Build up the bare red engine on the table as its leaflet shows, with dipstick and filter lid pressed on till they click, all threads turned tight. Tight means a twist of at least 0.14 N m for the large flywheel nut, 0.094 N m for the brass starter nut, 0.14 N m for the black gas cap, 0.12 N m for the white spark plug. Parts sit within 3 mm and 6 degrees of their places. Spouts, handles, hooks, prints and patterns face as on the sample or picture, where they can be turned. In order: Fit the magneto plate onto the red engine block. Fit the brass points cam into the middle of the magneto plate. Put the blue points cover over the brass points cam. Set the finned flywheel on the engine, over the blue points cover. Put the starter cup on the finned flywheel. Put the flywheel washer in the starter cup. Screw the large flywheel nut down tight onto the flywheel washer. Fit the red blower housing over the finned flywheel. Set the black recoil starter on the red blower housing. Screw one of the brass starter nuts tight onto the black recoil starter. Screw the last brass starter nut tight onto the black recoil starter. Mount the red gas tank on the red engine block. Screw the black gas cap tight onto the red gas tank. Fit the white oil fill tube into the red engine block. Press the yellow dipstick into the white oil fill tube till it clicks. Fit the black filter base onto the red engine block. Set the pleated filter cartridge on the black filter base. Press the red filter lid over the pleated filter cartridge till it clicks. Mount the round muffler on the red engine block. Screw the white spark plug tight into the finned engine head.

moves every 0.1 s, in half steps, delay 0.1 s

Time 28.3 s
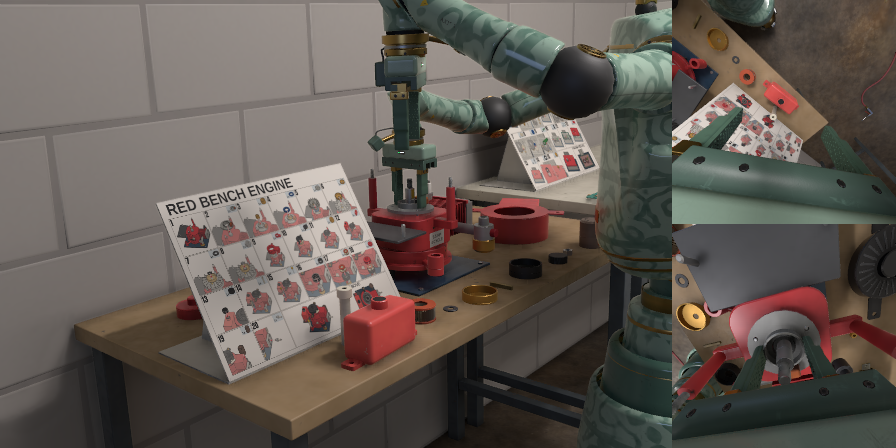C514 R531590643500600500429500570052e585551690 L521542538499600500477499403110e572520498

R502502501
R502502501
R502502501
R502502501
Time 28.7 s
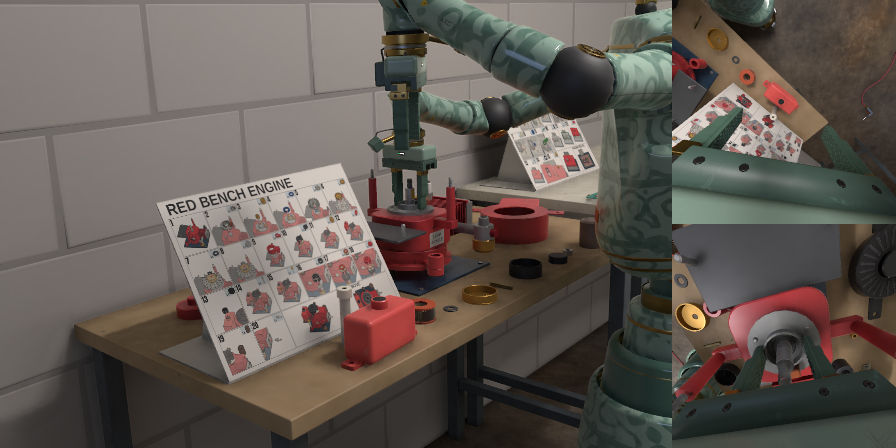C514 R531590643499600500429500570052e585551690 L521542538499600500477499403110e572520498

R502504501
hold
hold
R500504500
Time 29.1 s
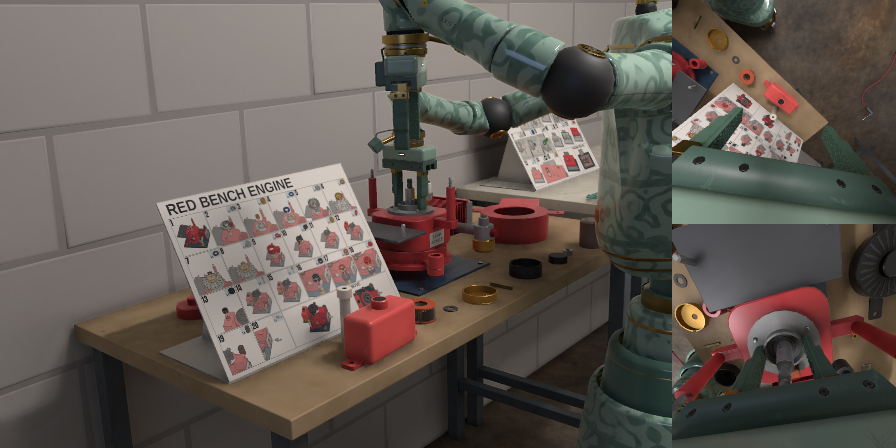C514 R531590643500600500429500570052e585551690 L521542538499600500477499403110e572520498

R502504501
hold
R501504503
R502504501499500502500
R502504501499498502500
R502504501500496500500
